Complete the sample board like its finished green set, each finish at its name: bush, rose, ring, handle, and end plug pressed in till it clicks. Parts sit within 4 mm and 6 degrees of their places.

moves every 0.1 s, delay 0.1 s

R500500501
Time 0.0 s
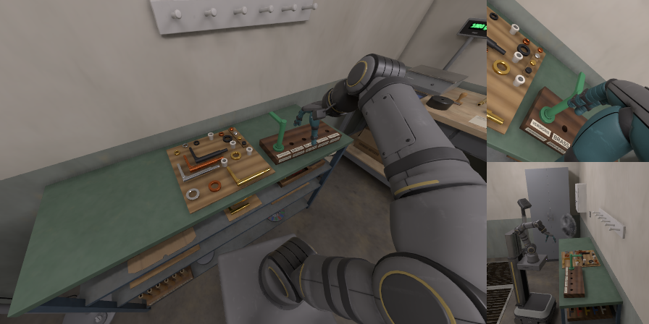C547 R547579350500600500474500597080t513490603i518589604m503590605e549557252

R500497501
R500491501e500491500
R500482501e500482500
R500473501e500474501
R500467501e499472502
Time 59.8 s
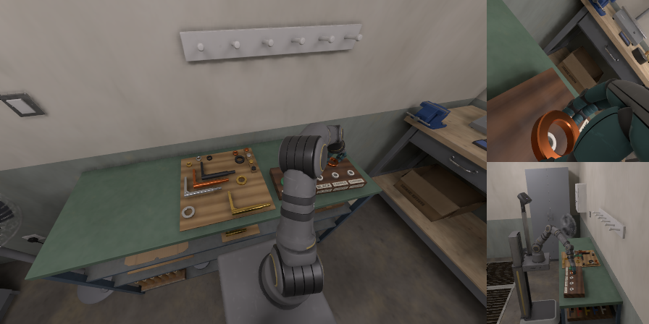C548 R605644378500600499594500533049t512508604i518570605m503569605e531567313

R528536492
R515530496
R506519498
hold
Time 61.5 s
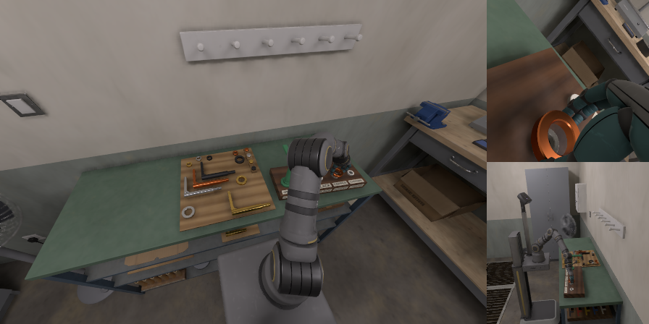C548 R614658376500600500595500532049t512508604i518570605m503569605e538573319

R500508500
R500507500
R500507500
R500506500
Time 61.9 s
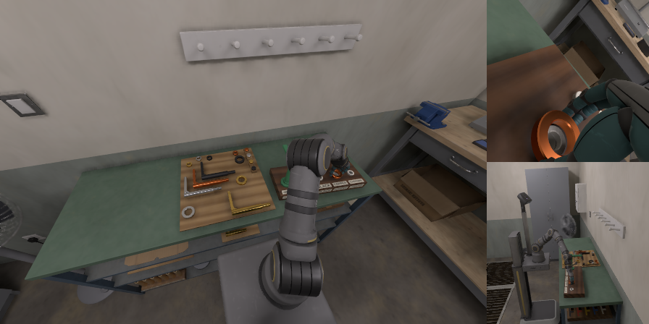C548 R614661376501600500595499532049t512508604i518570605m503569605e538575320

R500505500
R500503500
hold
hold
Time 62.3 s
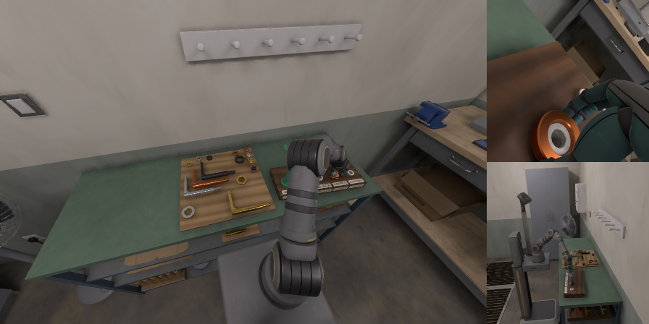C548 R614662376501600500595499532049t512508604i518570605m503569605e539576320

hold
Rt501516498i500490499m500493498
Rt500506500i500497500m500498500
Rt500499500i500501500m500501500
Rt500499500i500501500m500501500
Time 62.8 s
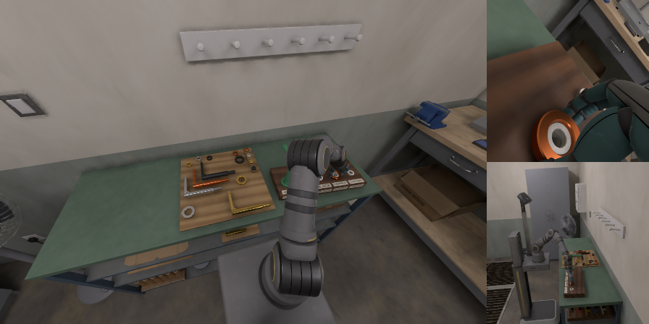C548 R614663376501600500595499532050t512507604i518570605m503570605e539576320

Rt500499500i500502500m500502500
R499497500t500498500i500502500m500502500
R499488500t500494500i500506500m500505500
R497477499t501490500i500511500m500510500
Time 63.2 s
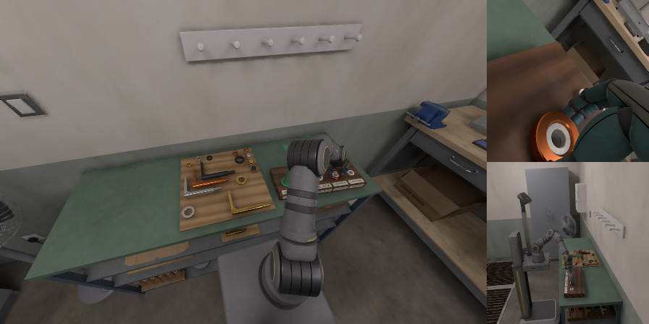C548 R614662376501600501595499532055t512505604i518573606m503572605e539576320

R491467497500498500500i500508500
R482462495500496500500t501496500
R468460492500493500500t500499500
R456460489500491500500
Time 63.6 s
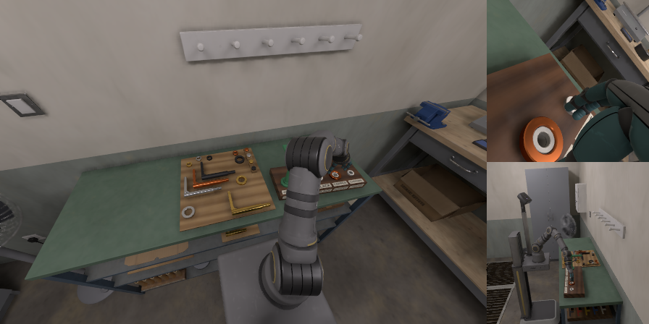C548 R611652375501600501594499534073t513496604i518582606m503581606e536570316

R448460487500489500500
R445461486499488500500
R444462485499488500500
R444462485499488501500
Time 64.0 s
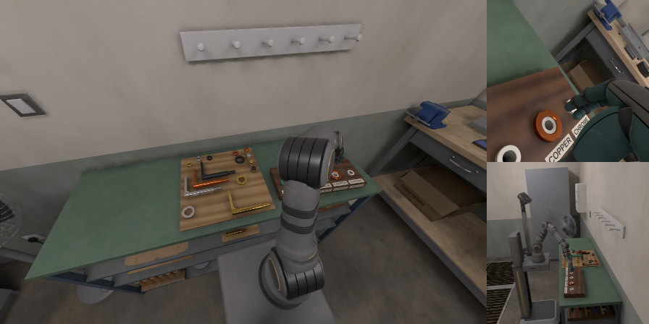C547 R594638371501600501589498546073t513496604i518582606m503582605e528560302

R444463485499488501500
R444464485499488501500
R443467485499488501500
R442469485499488500500
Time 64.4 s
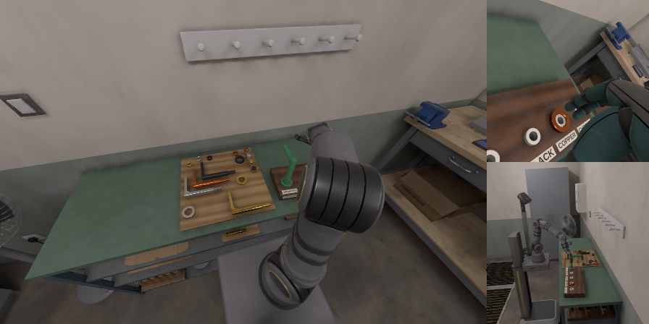C547 R575626366501600501582499558073t513496604i518582606m503582605e530552281

R440474485499488500500
R437478484499487500500
R435485484499487500500
R434491484499487500500
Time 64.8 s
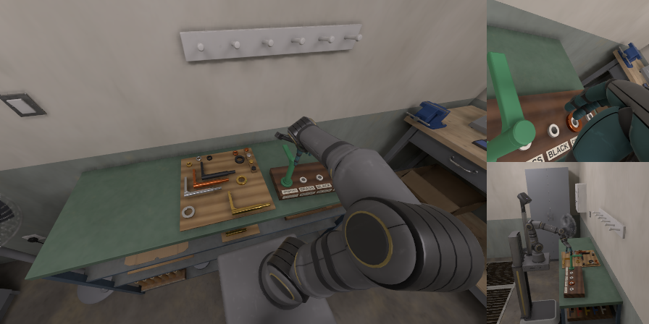C547 R555618361501600501573499569073t513496604i518582606m503582605e542553265

R433498484500488500500
R433503484500488500500
R433508484499488500500
R434512484499488501500
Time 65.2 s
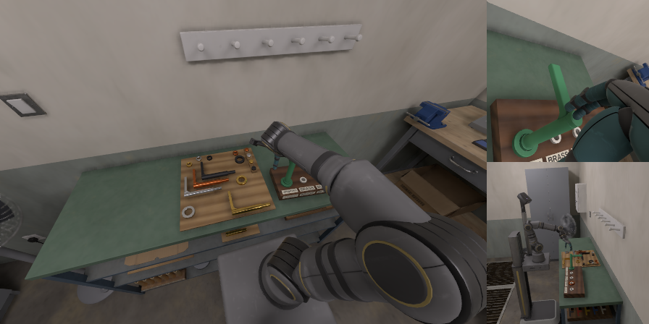C547 R533617356501600501562498578073t513496604i518582606m503582605e545554261

R435518484499487501500
R437521484500487501500
R438525484500488501500
R439527484499488501500
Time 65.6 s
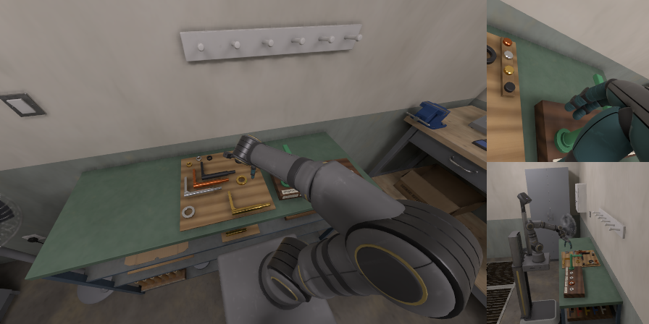C547 R511623350501600501550499586073t513496604i518582606m503582605e543553263

R439528484499488501500
R439528484499487500500
R440528484500488500500
R440528484500488501500
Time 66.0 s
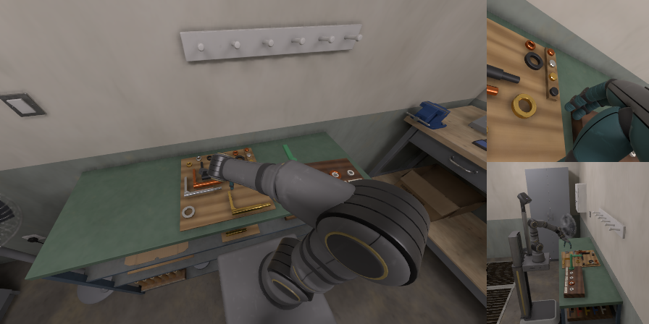C547 R491632345501600500538499593073t513496604i518582606m503582605e535551269

R440528484500488501500
R440528484499487501500
R440528484499488501500
R439528484499488501500
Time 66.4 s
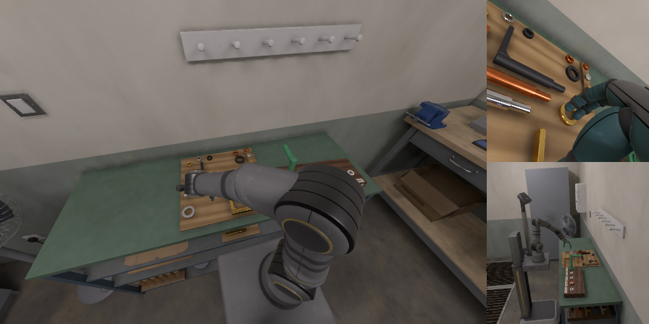C547 R471641340501600500524499597073t513496604i518582606m503582605e523552275

R440528485500488501500
R440528485500487501500e455516509
R445530486500488501500
R452531487500489501500
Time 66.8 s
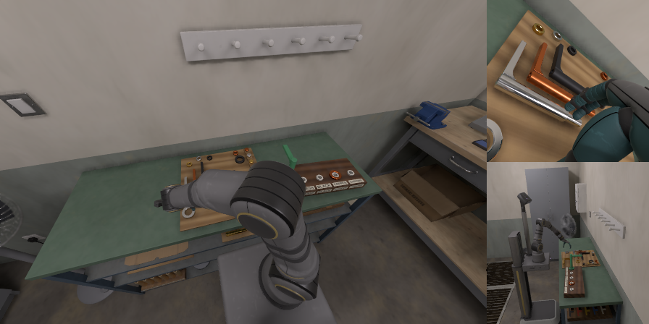C547 R450651334501600500511500599073t513496604i518582606m503582605e508556280

R468530492
R482527496
R493518499
hold
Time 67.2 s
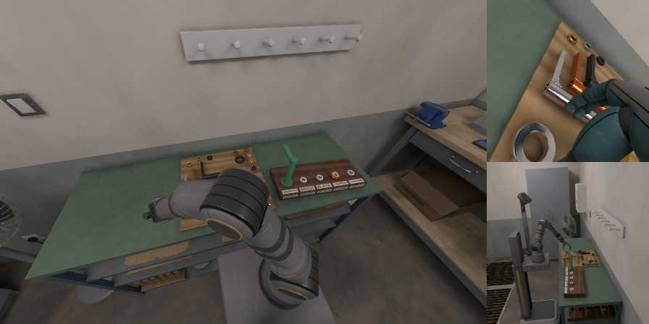C547 R440661332500600500503500600073t513496604i518582606m503582605e497561282

hold
hold
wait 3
R502500501
hold
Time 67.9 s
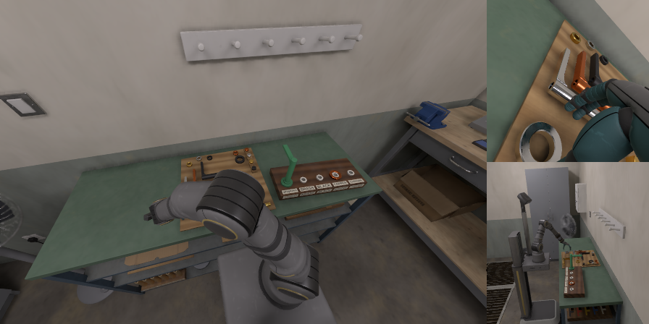C547 R439662332500600500503500600073t513496604i518582606m503582605e495562282

R502499501
R502499501
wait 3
R501508500t500506500i500496500m500496500
R501516500
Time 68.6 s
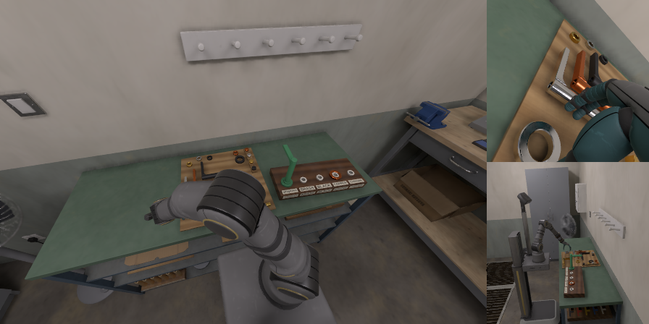C547 R440662332500600500503500600073t513496604i518582606m503582605e495562282

R501521501t500506500i500496500m500495500
R500521501t500506500i500496500m500495500
R500516501t500506500i500496500m500495500
R501512500t500506500i500496500m500495500
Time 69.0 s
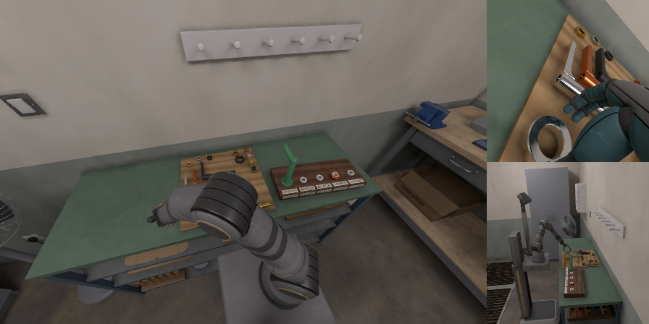C547 R440668332500600500503500600061t513503604i518577606m503576605e492565283

Rt500505500i500496500m500495500
Rt500499500i500496500m500495500
Ri500496500m500499500
R501500501t500502500i500501500
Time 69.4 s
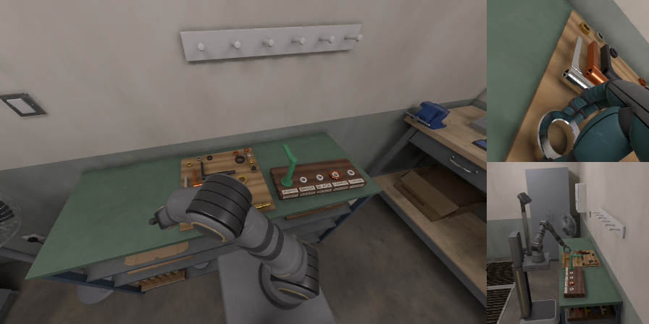C547 R440671332500600500503500600053t513506604i518572606m503571606e490566283

Rt500511500i500497500m500498500
Rt501519499i500491500m500494499
Rt501522497i499487499m500492498
R501498501
R502488501i499486498m501491498
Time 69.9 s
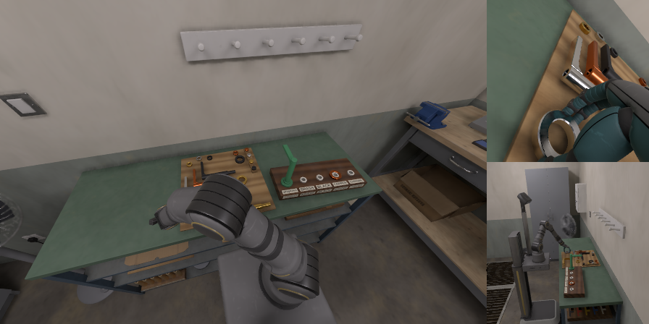C547 R440671332500600500503500600049t513509605i518571606m503571605e490566283

R504476503t501520497
R514463508500505500500
R525456515499510501500t501521497i500488499
R538457522499515501500
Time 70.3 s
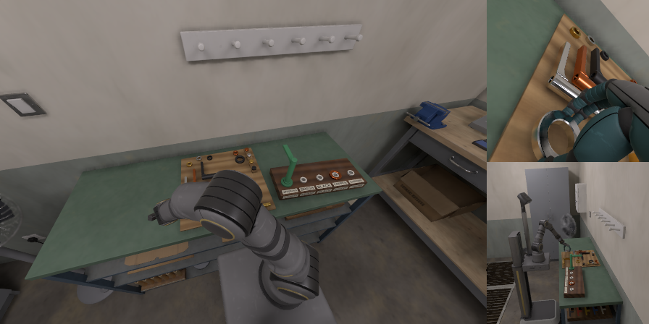C547 R442663333500600500506500600049t513509605i518570605m503570605e494563283

R546460527499518502500
R551464530499520502500
R553465531499521502500
R554466531499521501500
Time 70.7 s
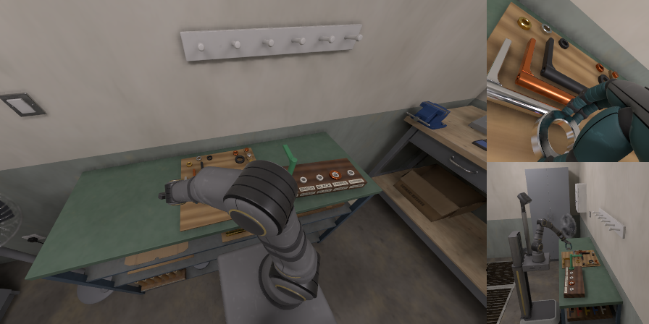C547 R457650342497600499526501597049t513509605i518570605m504570605e506557282

R554466531499521501500
R553466531499521502500
R554466532499521502500
R554465532499521502500
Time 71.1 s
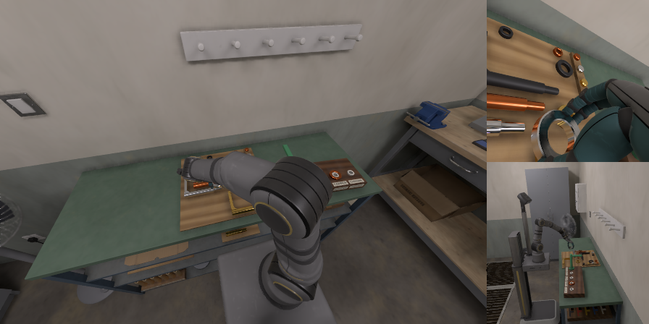C547 R474639351495600499548503588049t513509605i518570605m504570605e515554281

R554465531498521502500
R554466531498521501500
R554467531499520501500
R555468530499521501500
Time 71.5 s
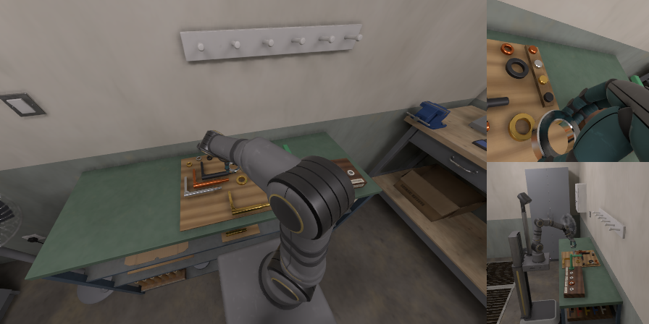C547 R492628362492600499568506573049t513509605i518570605m504570605e521552280

R556470529499521502500
R559473527499521502500
R561478525499520501500
R564483522500516499500
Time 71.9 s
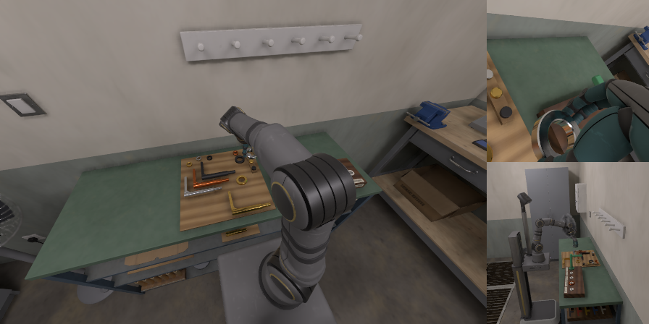C547 R510618371489599499583509555049t513509605i518570605m504570605e522553282

R565487520500511497500
R567493517500507496500
R568497514500505496500
R568502512500504495500
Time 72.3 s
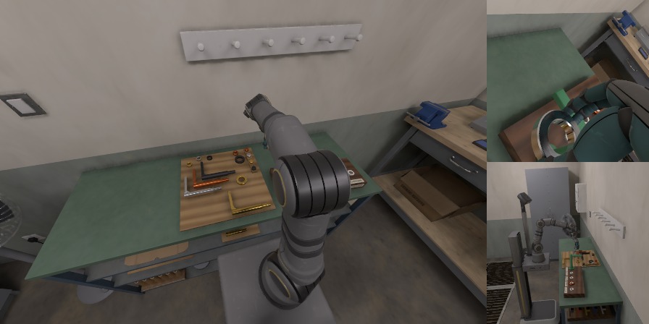C547 R532614377492600500590507544049t513509605i518570605m504570605e523553286

R568506509500504495500
R568510507500504495500
R568513506500504496500
R567516505500503496500
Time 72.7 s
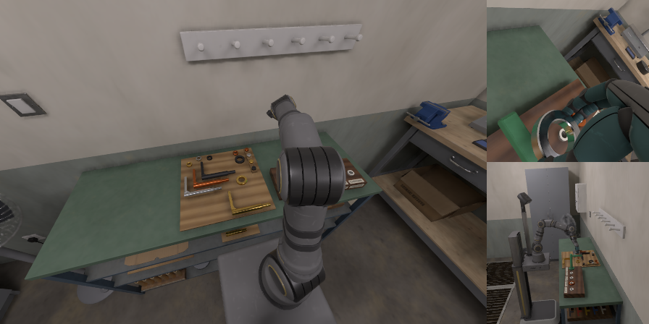C548 R555617380497600500592503539049t513509605i518570605m504570605e524554290

R567518504500503497500
R566521502
R565524501500502499500
R564526500
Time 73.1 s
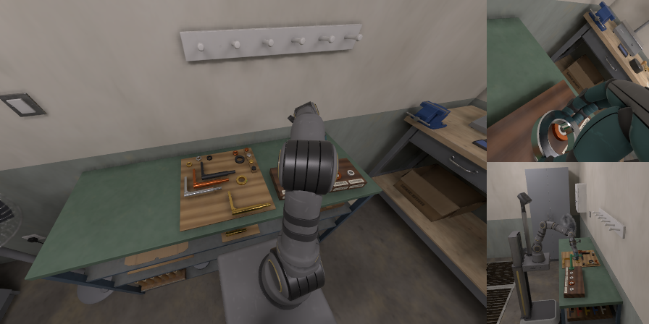C548 R577623381500600499593500536049t513509605i518570605m504570605e526557297

R563528500501502500500
R562530499
R562530499501502500500
R562531498
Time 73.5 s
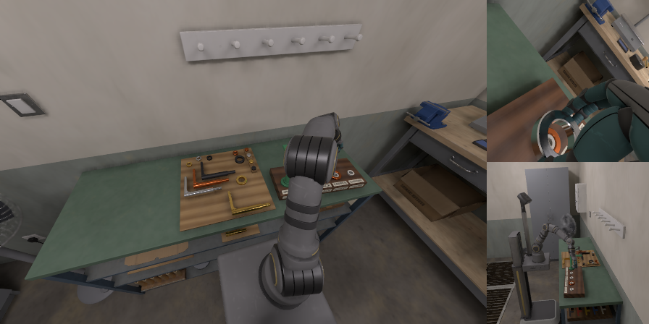C548 R598633381500600499594500535049t513509605i518570605m504570605e532562306

R562531498
R562531498500501500500
R561531499501502500500
R557532499
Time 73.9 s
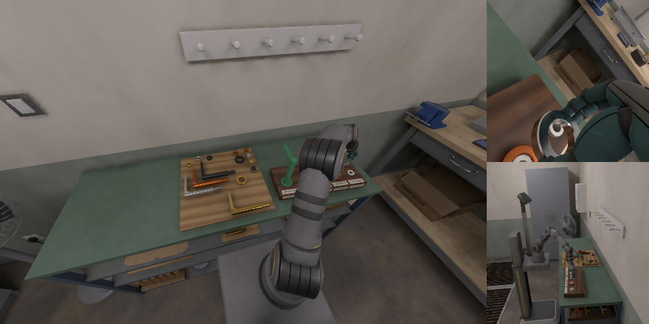C548 R619643380500600499594501533049t513509605i518570605m504570605e543569313

R550532499
R535531499
R520527500
R508518501
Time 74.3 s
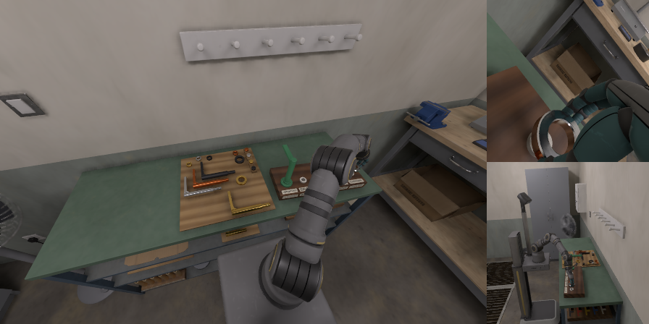C548 R634653379499600500595501532049t513509605i518570605m504570605e555580318

hold
hold
hold
hold
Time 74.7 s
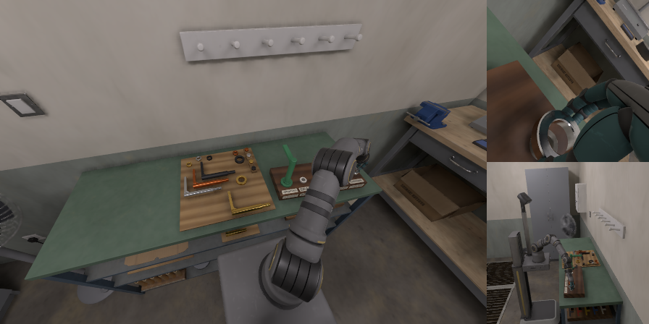C548 R636657379500600500595500532049t513509605i518570605m504570605e557583319

hold
R499499500
R498499500m500492500
hold
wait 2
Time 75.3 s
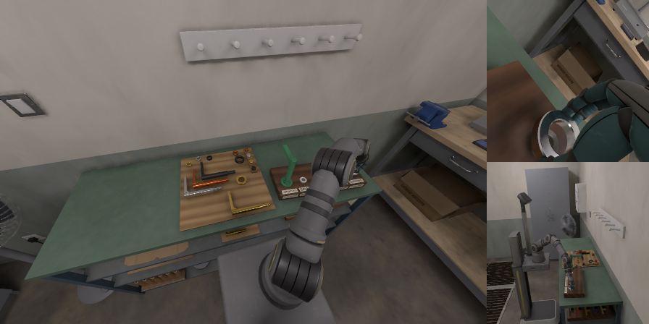C548 R635657379500600500595500532049t513509605i518570606m503570606e556583319

R499504500498501499500
R499508500496501498500
R499509500
R500508500
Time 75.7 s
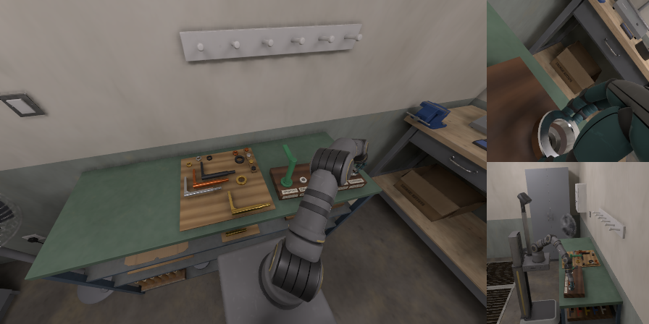C548 R635659379501600498595500531049t513509605i518570606m503570606e556584320

R500507500
R500507500
R499506500
R499505500
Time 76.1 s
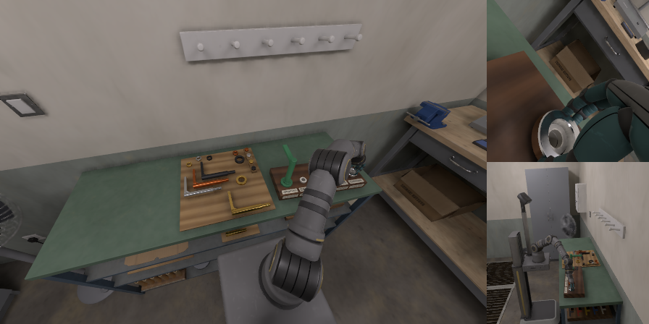C548 R635661379501600497595500531049t513509605i518570606m503570606e556585321

hold
R500501500
R500500500
hold
hold
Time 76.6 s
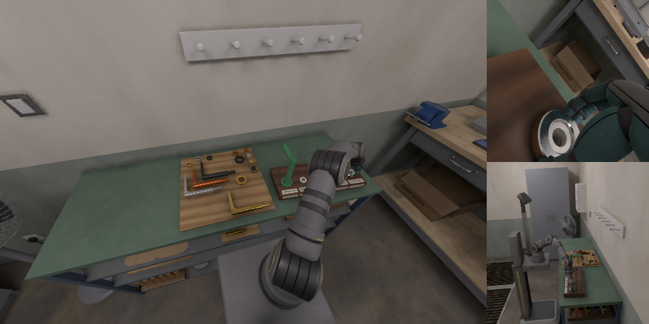C548 R635663379501600497595500531049t513509605i518570606m503570606e556586321

Rt501511499i499494500m500496499
Rt500499500i500499500m500499500
Ri500501500m500501500
Rt500499500i500502500m500502500
Rt500499500i500502500m500503500
R499497500t500498500i500503500m500503500
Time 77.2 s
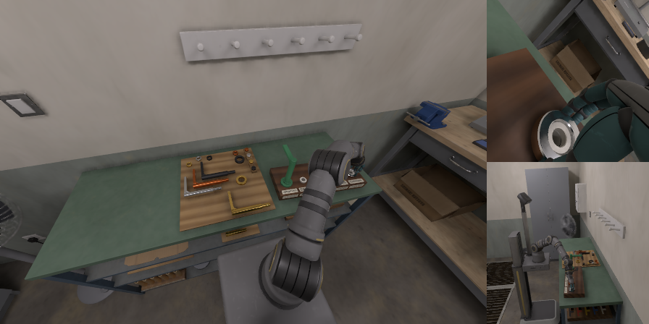C548 R635663379501600497595500531053t513506605i518572606m503572606e556586321

R499488500t500491500i500508500m500508500
R497477501500499500500t500490500i500509500m500509500
R489468502500497500500m500507499
R479463504500493500500t500497500
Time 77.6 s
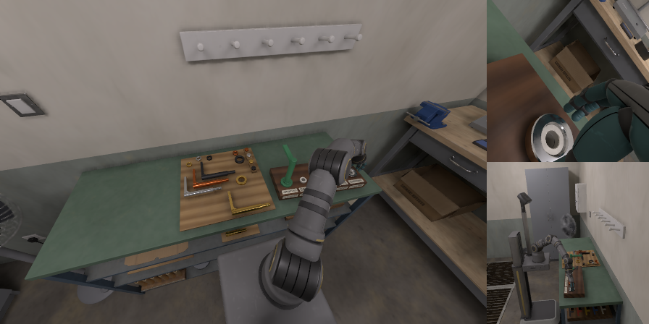C548 R635658379501600497595500532070t513498605i518581606m503581606e555584321

R465463505500489501500
R453464507500485501500
R444466509500482501500
R441467510500481501500
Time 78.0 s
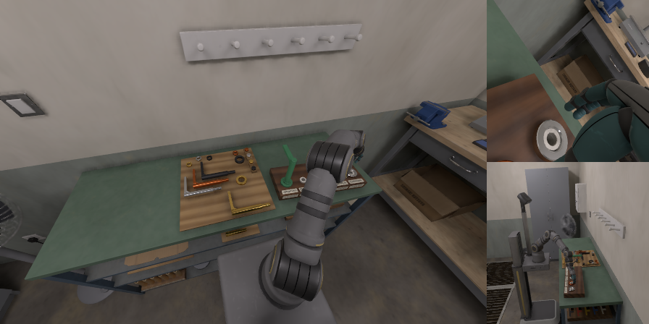C548 R623646381501600497590500544073t513496605i518582606m503582605e550575316

R440467510500481501500
R440467509500482501500
R439468509500481501500
R440468509499481500500
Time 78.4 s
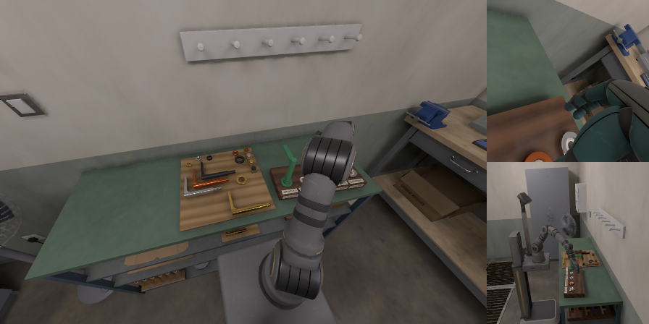C548 R603635385502600498578500562073t513496605i518582606m503582605e542564307

R440468510499481501500
R440467510500481501500
R440468510500481501500
R440469509500481501500
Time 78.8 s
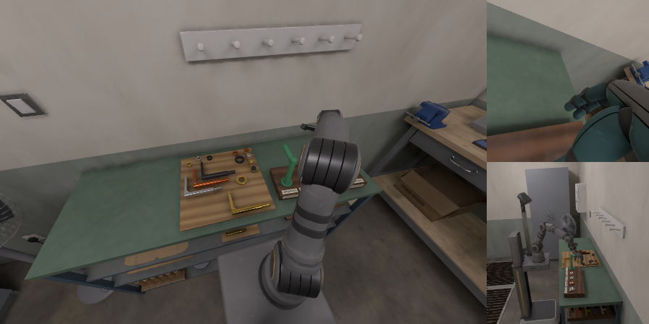C548 R583625388502600498563500578073t513496605i518582606m503582605e536558299

R438475509500481501500
R435483507500480501500
R434496505500480501500
R434507502500480501500
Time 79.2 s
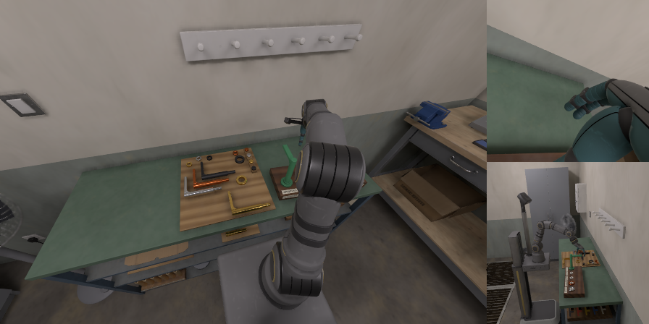C547 R563617391502600499544500590073t513496605i518582606m503582605e533555293

R436518498500480501500
R438525495500481501500
R441531491500481500500
R443535487500481501500
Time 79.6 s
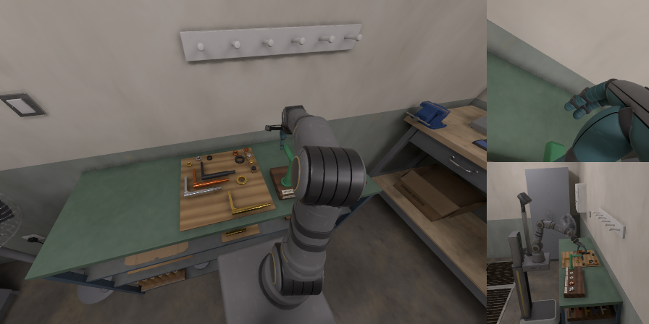C547 R541623390501600499523500597073t513496605i518582606m503582605e530554290

R445537484500481501500
R448539481500481501500
R449540480500481501500
R449540479500481501500
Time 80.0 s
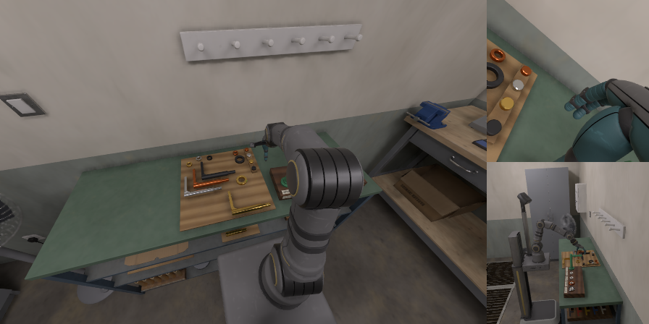C547 R523635385501600500501500600073t513496605i518582606m503582605e529554289

R449540479500481501500
R450540480500482501500
R454541482500483500500
R460540484500485501500
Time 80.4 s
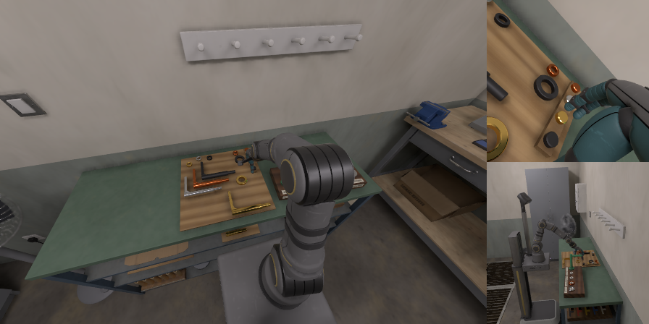C547 R506649378500600500480500598073t513496605i518582606m503582605e527555291

R473536489500490501500
R485530494
R494520498500498500500
R498510499
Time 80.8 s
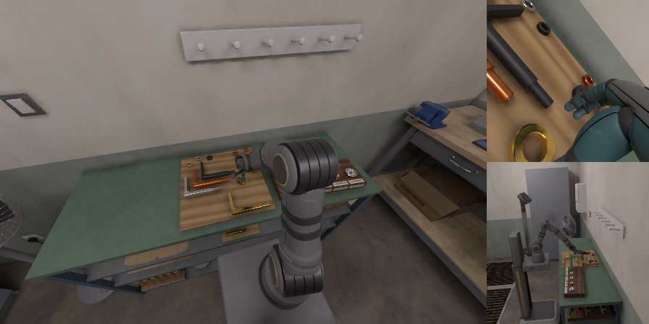C547 R497660375500600500469500595073t513496605i518582606m503582605e525557298

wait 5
R501500501
hold
hold
hold
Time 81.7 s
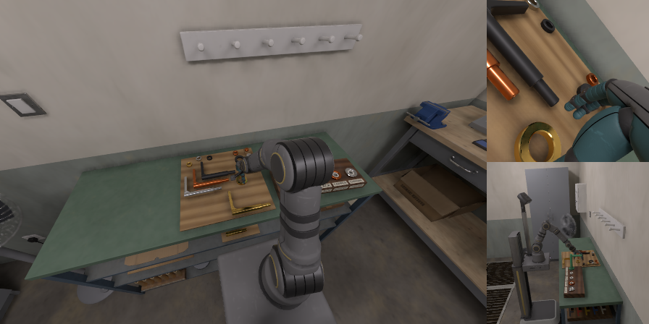C547 R497662375500600500469500595073t513496605i518582606m503582605e524558299

R501508500t500502500i499498500m500497500
R502516500t500504500i499496500m500495500
R502522500m500495500
R501521500t499503500i500497500m500495500
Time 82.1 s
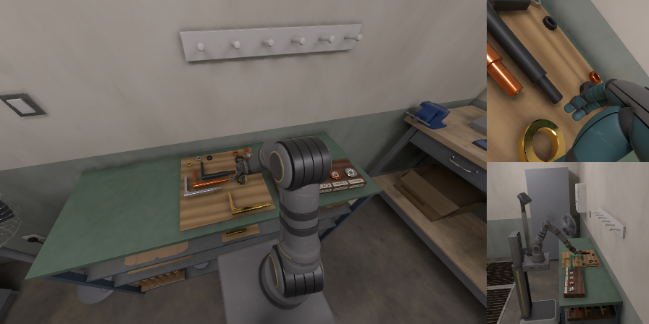C547 R497665375500600500469500595067t513499605i517579606m503579605e524559301

R501517500t499503500i500497500m500495500
R501512500t500503500i500497500m500495500
Rt500503500i500497500m500495500
Rt500503500i500497500m500495500
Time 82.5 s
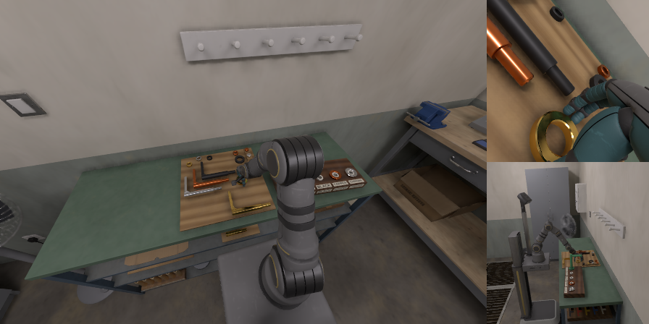C547 R498671374500600500469500595059t513502605i517576606m503573605e524561305

Rt500503500i500497500m500495500
Rt500503500i500497500m500495500
Rt500503500i500497500m500501500
Rt500498500i500497500
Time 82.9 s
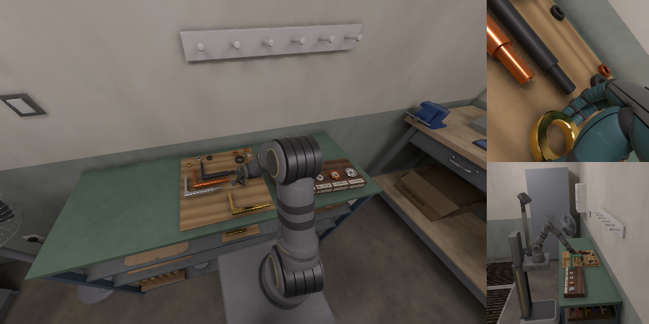C548 R498671375500600500469500595053t513505605i517572606m503569605e523562305

Ri500496500
Ri501500500
Rt500508500i500497500m500497500
R500498500t501516499i500492499m500494499
R501489501t501522498i499488499m500492499
R502478501i500488499
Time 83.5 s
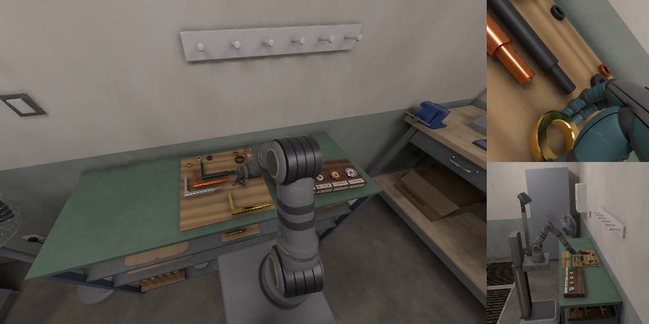C547 R498671374500600500469500595051t513506605i518570606m503569605e523562305

R509463504500501500500t501521497i500485498m501491498
R517453506500502500500
R528448509500503500500
R537449512500504500500i499486498m500492499
